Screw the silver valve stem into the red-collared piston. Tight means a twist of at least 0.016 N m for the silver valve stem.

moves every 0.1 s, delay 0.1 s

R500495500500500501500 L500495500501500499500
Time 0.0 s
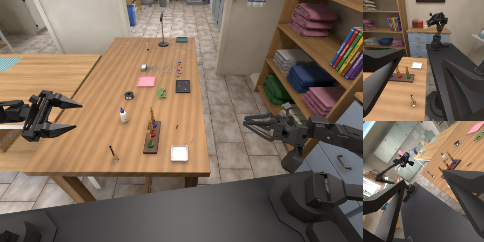C545 R541592337407517534538542582066 L428594342599517502498524403066

R498498503498501500500
R494504508494503499493
R487514518486507496500
R480525529477511493492
R474534537471514491500
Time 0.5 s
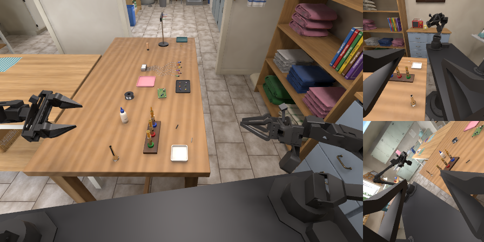C545 R540596339409522535541547578059 L428594342599517502498524403066

R471541542467517489495
R470545542466520490500
R471548541466522490494
R474550539469524489500
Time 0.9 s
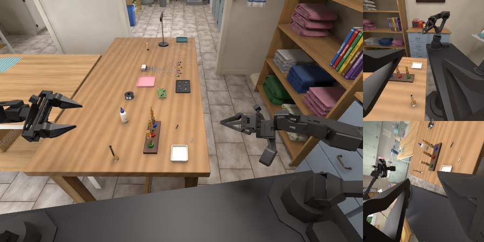C545 R531611352420547538561564548048 L428594342599517502498524403066

R477552539471525489495
R481552539473525489500
R484551538476525489500
R488543533480522491500
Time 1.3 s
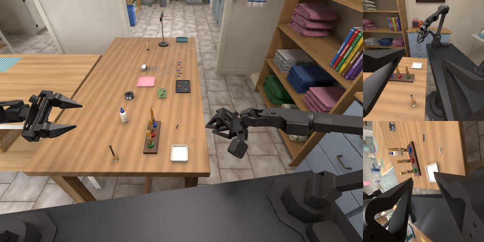C545 R524630363439571536577564503037 L428594342599517502498524403066

R491531526486517494500
R494517518492510497500
hold
hold
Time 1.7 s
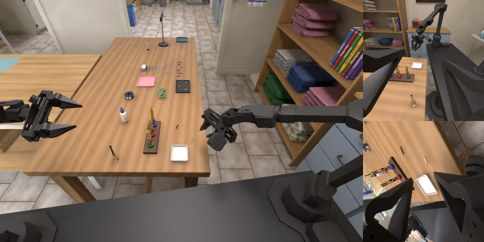C545 R522644371454583531580554474037 L428594342599517502498524403066

hold
R496493504500502502500
R495494505497507502500
R495495506493515502497
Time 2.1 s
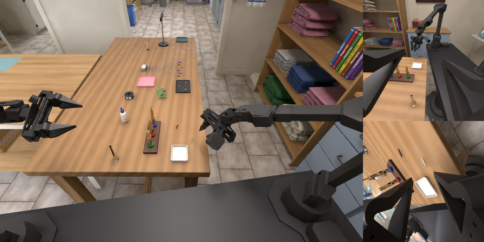C545 R522645372455584531580553472037 L428594342599517502498524403066

R494497507486529503500
R493499507479542503500
R491500507474551503500
R491501507472555503500
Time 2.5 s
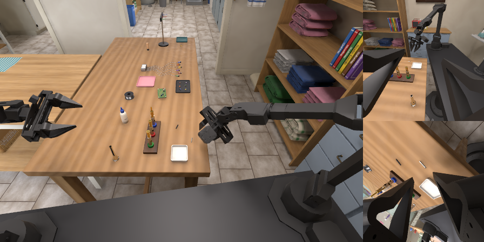C545 R521646374465589529560545434034 L428594342599517502498524403066

R491501508471557503500
R491502508470558503500
R492502509469559503500
R491503509470560503497
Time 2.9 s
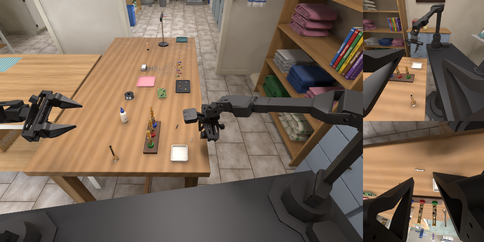C545 R519649375477596517510520402034 L428594342599517502498524403066

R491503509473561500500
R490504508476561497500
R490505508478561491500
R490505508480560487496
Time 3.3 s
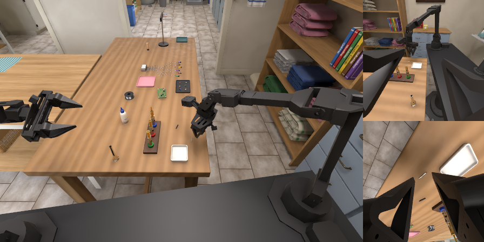C545 R518652377484599499441489420031 L428594342599517502498524403066

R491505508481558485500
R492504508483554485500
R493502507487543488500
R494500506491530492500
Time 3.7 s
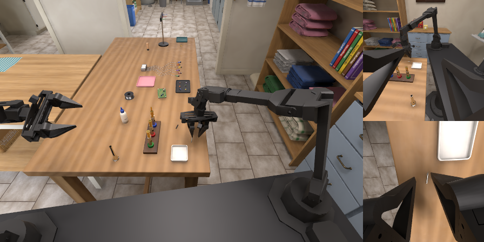C545 R516656379495598483402492480027 L428594342599517502498524403066

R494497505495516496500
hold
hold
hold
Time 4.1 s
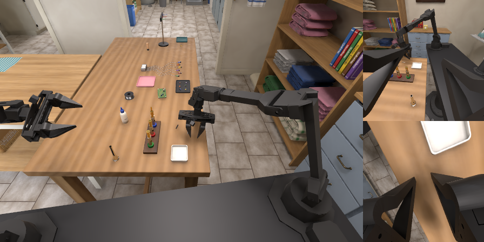C545 R515658380499597475400501507027 L428594342599517502498524403066

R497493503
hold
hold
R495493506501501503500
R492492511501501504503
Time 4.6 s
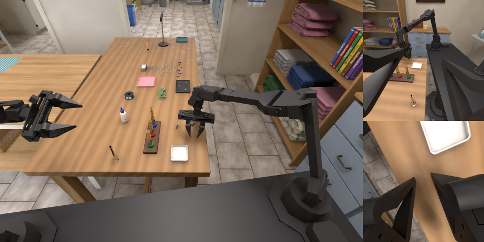C545 R515658380499597474400501507027 L428594342599517502498524403066

R488491520501501506500
R483490528501501508506
R480490534501501510500
R478491537502501511497
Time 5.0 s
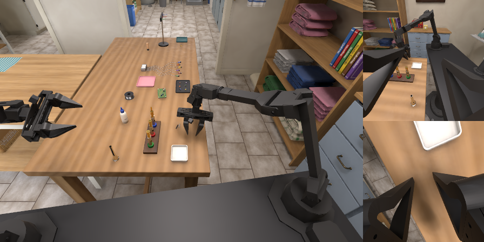C545 R512657384495597474400497507033 L428594342599517502498524403066

R477492537502501511500
R478493535502501510493
R479494530502500510500
R482494526501500509500
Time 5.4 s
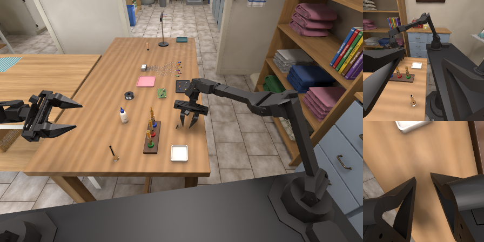C545 R505657396484596475401486509026 L428594342599517502498524403066

R485493520501500507500
R489493515501500505500
hold
R495491505502500503500
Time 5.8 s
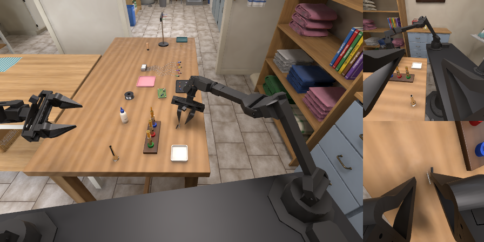C545 R501658402479595475402481509026 L428594342599517502498524403066

hold
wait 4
R495493506502500503496
R493496509502499503492
R493499511
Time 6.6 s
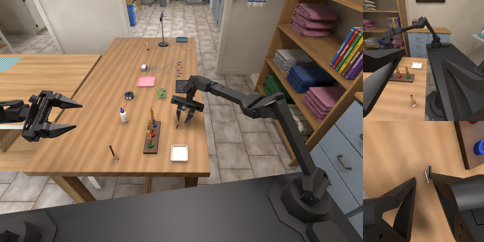C545 R501658402479595475402481509022 L428594342599517502498524403066

R494499511501498503496
R495498510
R496497509
hold
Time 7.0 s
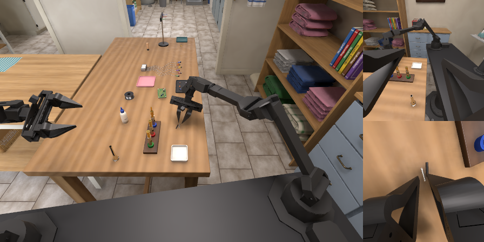C545 R499661405478594475402479507014 L428594342599517502498524403066

hold
hold
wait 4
R497493503501499502500
R497496504
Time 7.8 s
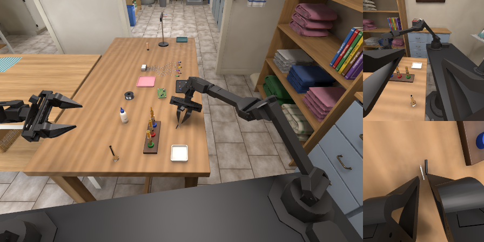C545 R499662406478594475402479507014 L428594342599517502498524403066

R498498504501499501500
R498498504
R498498503501499501500
R498497503
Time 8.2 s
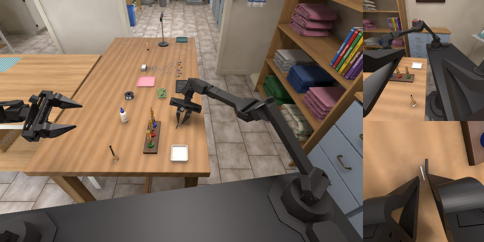C545 R499664406479594474402480506014 L428593342599517502498524403066

R498495503
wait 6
R498495503502500502486
R498497503
hold
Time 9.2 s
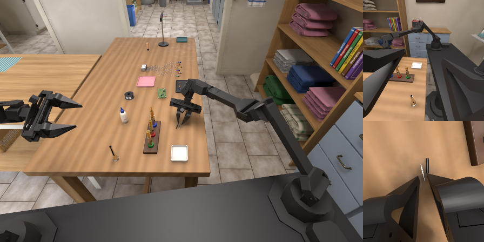C545 R498665406479594474402480506003 L428593342599517502498524403066

hold
hold
hold
hold
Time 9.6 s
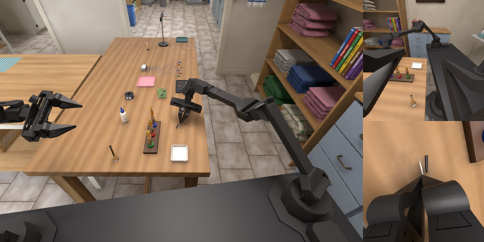C545 R499665407478594475402479506000 L428593342599517502498524403066

R497497499
R497495499501499501515
R497493499
R497489499502499501500
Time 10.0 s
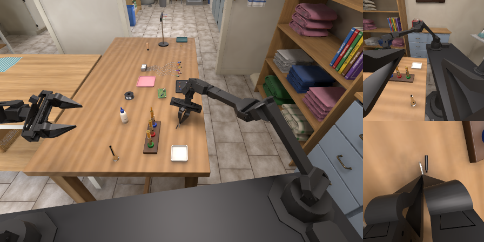C545 R499665407478594475402479506015 L428593342599517502498524403066

R496486500503499502500
R496482500
R496479500504499502500
R496475500504499503500
R495473499
